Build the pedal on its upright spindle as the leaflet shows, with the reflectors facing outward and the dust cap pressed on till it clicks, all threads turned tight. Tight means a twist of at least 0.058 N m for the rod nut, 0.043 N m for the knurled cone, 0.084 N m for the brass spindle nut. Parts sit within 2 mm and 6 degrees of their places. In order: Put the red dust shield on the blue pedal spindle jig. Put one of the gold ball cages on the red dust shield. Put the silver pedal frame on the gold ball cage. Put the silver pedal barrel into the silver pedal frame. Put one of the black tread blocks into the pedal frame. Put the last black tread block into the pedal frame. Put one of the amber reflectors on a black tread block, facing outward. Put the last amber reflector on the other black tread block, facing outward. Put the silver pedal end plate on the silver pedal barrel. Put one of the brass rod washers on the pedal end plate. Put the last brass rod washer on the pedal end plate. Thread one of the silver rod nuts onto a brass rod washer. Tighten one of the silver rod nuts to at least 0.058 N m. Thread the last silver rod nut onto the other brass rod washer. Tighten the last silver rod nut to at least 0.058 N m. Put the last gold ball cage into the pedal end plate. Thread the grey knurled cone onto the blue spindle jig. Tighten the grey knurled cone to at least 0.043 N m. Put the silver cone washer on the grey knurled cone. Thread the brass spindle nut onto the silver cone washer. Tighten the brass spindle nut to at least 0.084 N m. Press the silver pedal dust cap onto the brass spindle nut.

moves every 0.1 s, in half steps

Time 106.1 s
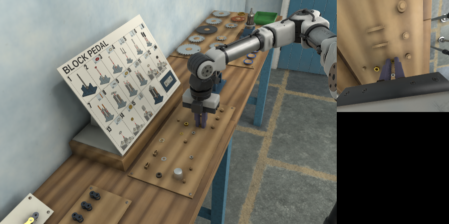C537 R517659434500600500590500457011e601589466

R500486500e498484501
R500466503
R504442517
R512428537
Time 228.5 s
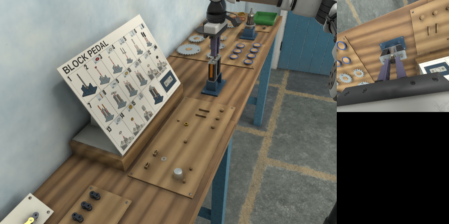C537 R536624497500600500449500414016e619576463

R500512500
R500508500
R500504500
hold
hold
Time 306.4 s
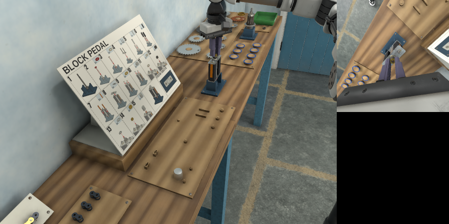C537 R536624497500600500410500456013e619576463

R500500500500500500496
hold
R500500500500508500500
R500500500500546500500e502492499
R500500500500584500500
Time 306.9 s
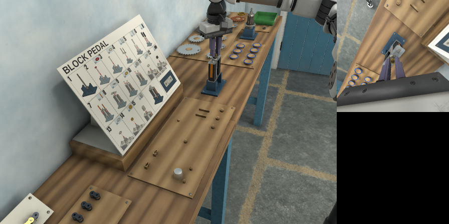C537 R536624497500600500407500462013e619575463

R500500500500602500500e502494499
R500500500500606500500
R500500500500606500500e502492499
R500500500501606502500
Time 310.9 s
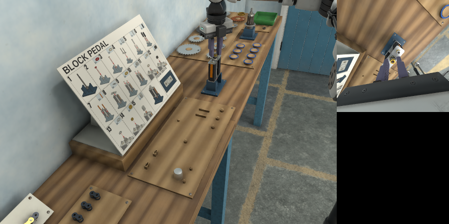C537 R536624497500600500592500539022e620570462

R500500500499394498500
R500500500500392497500e498506501
R500500500500392500500
R500500500500394500500e498506501
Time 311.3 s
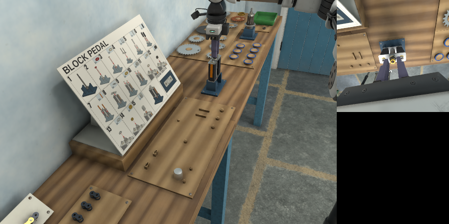C537 R536624497500600500525500597022e620572462

R500500500500394500500
R500500500500394500500e498506501
R500500500500394500500
R500500500502394499500e498506501
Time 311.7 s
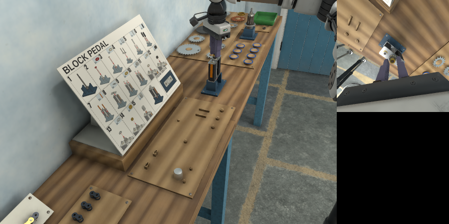C537 R537624497499600500448500586022e620574462

R500500500502394499500
R500500500499394498500e500504500
R500500500499394498500
R500500500500394500500e498506501
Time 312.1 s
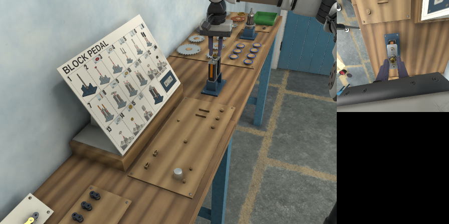C537 R537624497500600500402500522022e619575463

R499500498500394500500
R500500500500400500500e500500500
R500502500500438500500
R500500500500478500500
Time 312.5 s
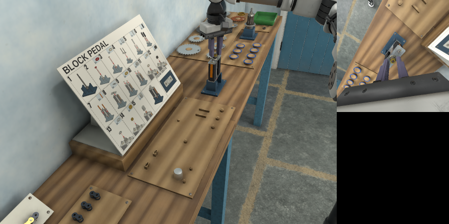C537 R537624497500600500410500457022e619575463

hold
R500500500
R500500500500502500493
hold
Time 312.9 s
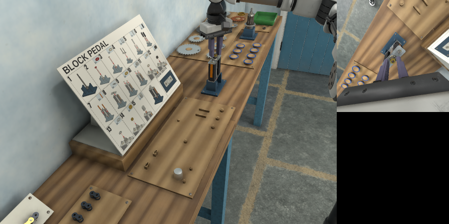C537 R536624497500600500410500456022e619576463

R500500500
hold
R500500500500500500494
hold
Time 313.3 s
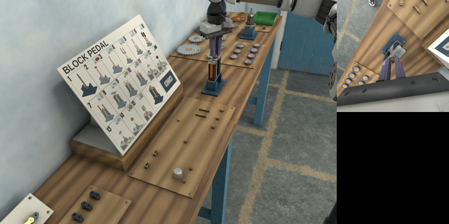C537 R536624497500600500410500456013e619576463

R500500500500506500500
R500500500500542500500
R500500500500580500495e500498500
R500500500500596500500
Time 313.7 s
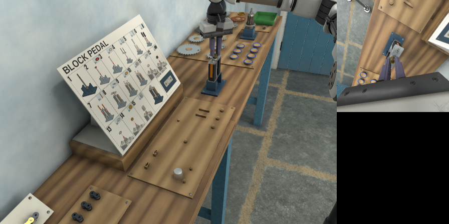C537 R536624497500600500401500485013e619576463

R500500500500600500500e502492499
R500500500500600500500
R500500500500600500500e502492499
R500500500500600500500
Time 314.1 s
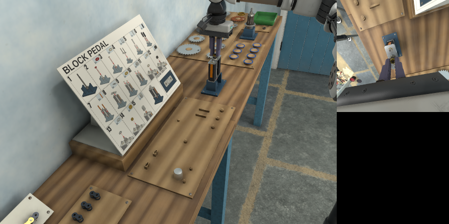C537 R537624497500600500418500557012e619574463

R500500500500600500500e502492499
R500500500500600500500
R500500500500600500500e503488497
R500500500501600502500
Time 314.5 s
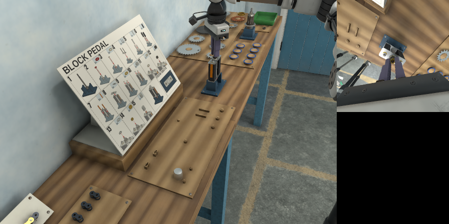C537 R537624497500600500471500596012e620572462

R500500500501600502500
R500500500500600500500e497490500
R500500500500600500500
R500500500500600500500
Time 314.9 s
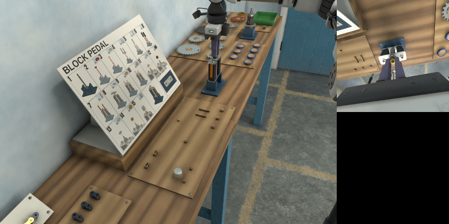C537 R537624496500600500553500585012e620571462

R500500500500600500500e497488500
R500500500500600500500
R500500500501600502500e497488500
R501500502501600502500
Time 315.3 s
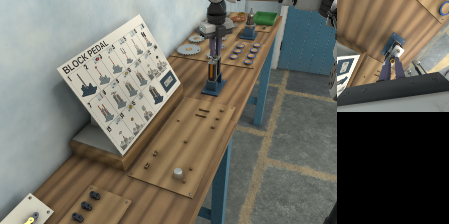C537 R537625496500600500597500526012e620569462

R501500502500598500500e499488498
R501500502500584500500
R501500502500570500500
R501500502500562500500e499490498
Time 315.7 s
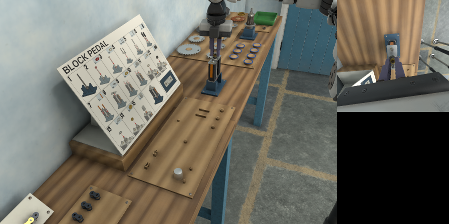C537 R536625496500600500593500464013e619567462

R501500502501560502500
R501500502503562500500
R501500502502562499500e499488498
R501500502500562500500
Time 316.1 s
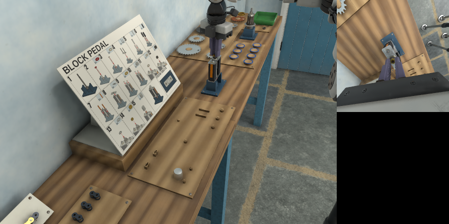C537 R536625496500600500568500427013e619565461

R500500500500558500500
R500500500500536500500
hold
hold
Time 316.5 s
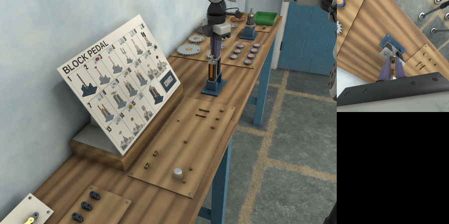C537 R537625497500600500547500412014e619565461

R500500500500502500510
R498500501500502500509
hold
hold
hold
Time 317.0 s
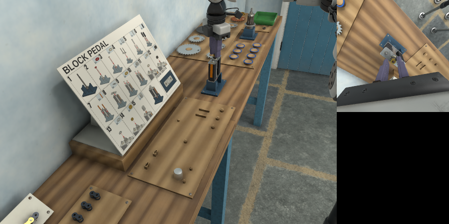C537 R536625497500600500546500411023e619565461

hold
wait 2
R502484499
R498466494500498500516e501478494
R491464469500492500500e502474493
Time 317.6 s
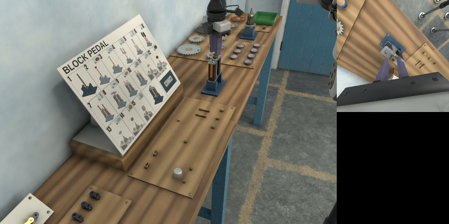C537 R536621496500600500546500411023e619562461

R480474439500484500500e499480496
R470494419500478500500e499492498
R467514408500476500500e494500502
R468524405500478500500e488504504
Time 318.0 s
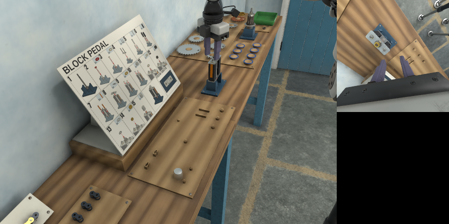C537 R531619480500600501559501419039e619560460

R466524404500478500500e482506507
R465524402497476500500e473508508
R466524404497476500500e466508509
R466526404500476500500e462508510
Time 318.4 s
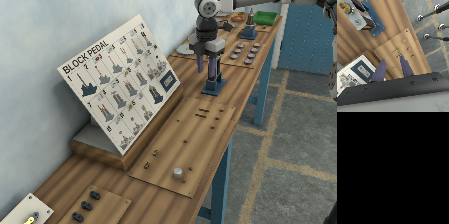C537 R524624461500600500571500429039e613561462

R466524404500476500500e456504509
R466524404498476501500e448506509
R466524404498478501500e442508508
R466524404500478500500e434508507
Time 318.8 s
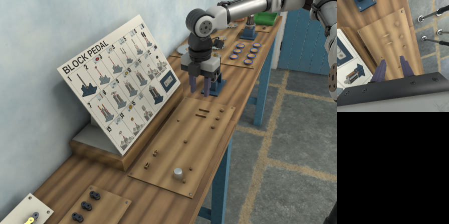C537 R516630437500600501583500445039e602562464

R466524404500476500500e423510503
R467526401497476500500e422512501
R465524402498476501500e414510495
R466524404500476500500e411510492
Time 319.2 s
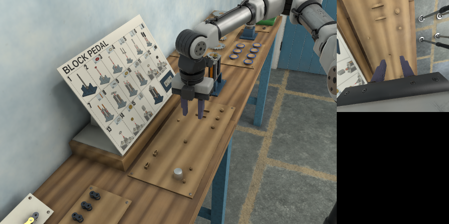C537 R509635416500600500592500461039e584564464

R466524404500478500500e406514486
R465524402500478500500e404514480
R468524403500476500500e403516472
R469524407498478501500e410516467
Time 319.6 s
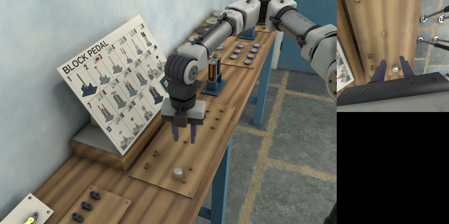C537 R503640397500600501597500475039e563567459

R471524416498480501500
R480526439500484500500
R487524464500488500500
R493514485
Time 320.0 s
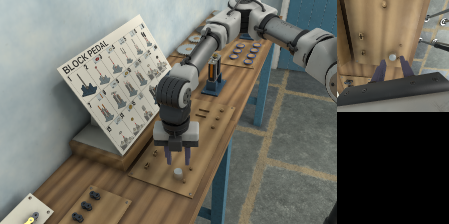C537 R497646381500600501599500490039e549571453

hold
hold
hold
hold
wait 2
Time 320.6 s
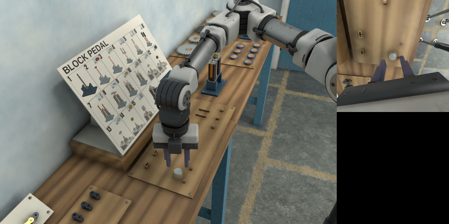C537 R497647381500600500600500490039e548572453

R500510500
R500522500
R499534498
R500540500e494516499
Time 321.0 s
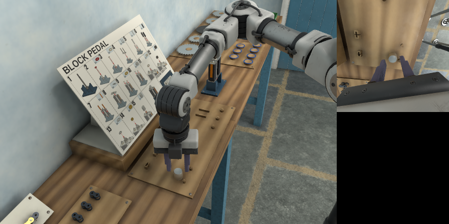C537 R497651381500600500600500490039e548574453

R500534500e498512501
R500524500e496508498
R500516500e498508501
R500510500
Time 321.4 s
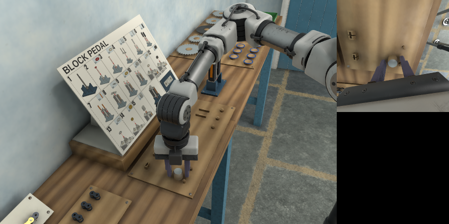C537 R497657381500600500600500490039e547576452

hold
hold
R500500500500500500462
hold
hold
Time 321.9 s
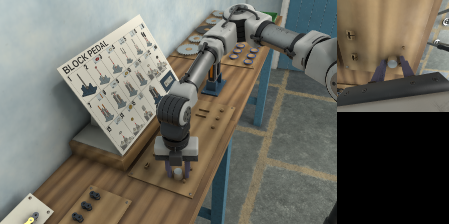C537 R497658381500600500600500490033e547577452

hold
hold
hold
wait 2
R500482500
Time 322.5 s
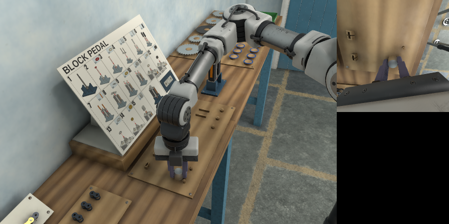C537 R497658381500600500600500490025e547577452

R501462504
R507444525500502500500
R516438549500506500500
R526448574500508500500e580464536
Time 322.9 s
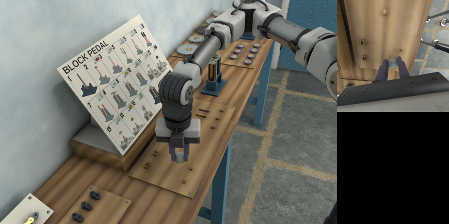C537 R499645388500600500599500488025e553572456

R533462592500508500500e596470536
R535470598499508498500e600480532
R535472598499508498500e601484527
R535472598500508500500e596486518
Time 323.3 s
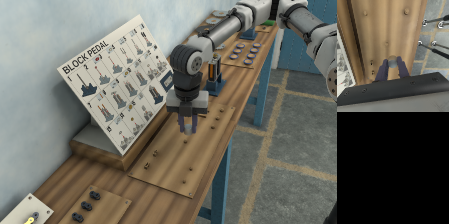C537 R506639407500600499598500482025e575567463

R533472599502508499500e592488513
R535472601502508499500e590488507
R533472599500508500500e582488500
R535472598500510500500e577490497
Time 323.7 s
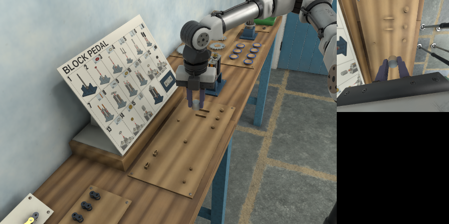C537 R514632431499600499597500476025e595564465

R535470598502510499500e570492495
R535470598502508499500e563494493
R533472599502508499500e557492491
R533472599500508500500e548492490
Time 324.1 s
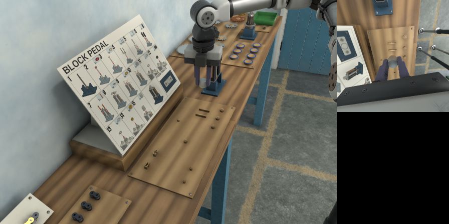C537 R521627450500600500595500470025e610563463

R535472598500508500500e541494490
R536470599500508500500e534494491
R533470599502508499500e527492492
R533472599502508499500e516496495
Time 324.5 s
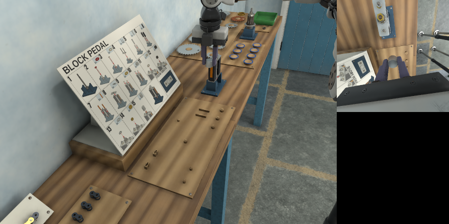C537 R529619474500600500593500464025e617561461

R534472596500508500500e512496496
R534474593500508500500e507496497
R532478587503508500500e502496499
R523490566503506500500
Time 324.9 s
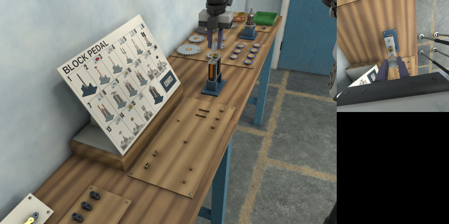C537 R536614494500600500591500458025e619561460

R514502543502504499500
R506506521
R502504506
hold
hold
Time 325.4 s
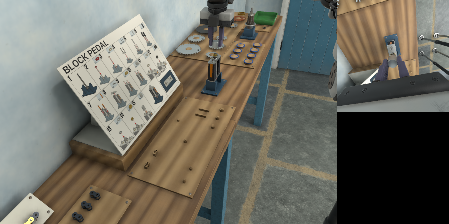C537 R537615498500600500590500457025e619562461

hold
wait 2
R495514494
R493526488
R494530492
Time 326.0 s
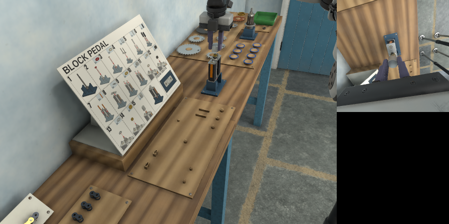C537 R536619496500600500590500457025e619563461

R499528498
R499526498
R500522500e503506500
R500518500e504504499
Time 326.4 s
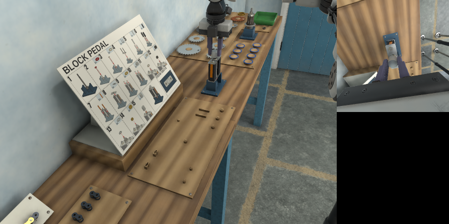C537 R536624496500600500590500457025e619566462

R500514500e504504499
R500510500
R500508500
R500506500
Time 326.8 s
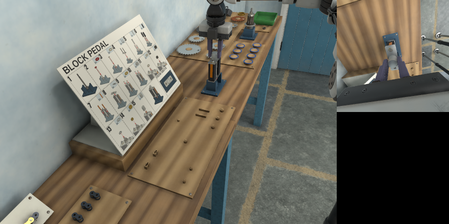C537 R536626496500600500590500457025e619566462

hold
R500506500498500501500
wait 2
R500508500
R500510500
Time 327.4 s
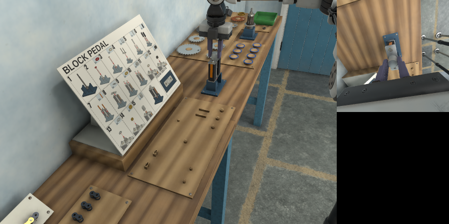C537 R536626496500600500590500457025e619567462

R498514501
R498516501
R500512500
hold
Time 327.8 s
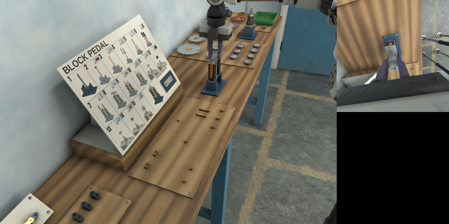C537 R536626496500600500590500457025e619567462

R498506501
R498500501
R500496500
R500490500
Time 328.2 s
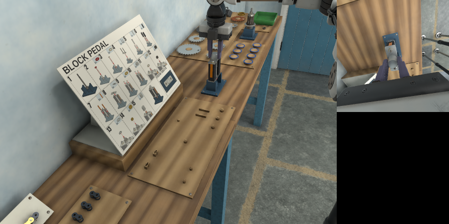C537 R536626496500600500590500457025e619567462

hold
hold
R499490498501500502511
hold
hold
